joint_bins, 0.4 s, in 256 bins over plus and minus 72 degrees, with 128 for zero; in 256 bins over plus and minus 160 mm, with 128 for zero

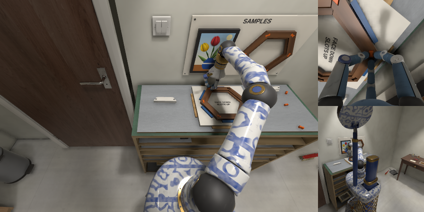R joints 41 67 64 53 -55 85 6, 645 -178 64, 0 1 -100, 100 -1 0, 15, tips 0 -15 146, 14 9 146, -13 8 146. Torso joints 504. Base. Head 0 52. Camera 15 151 662, 62 0 -78, 0 -100 0

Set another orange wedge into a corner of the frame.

128 126 128 127 129 130 127 14 128 129 128 128 127 128 129 127 128 128 128 128 128 128 128
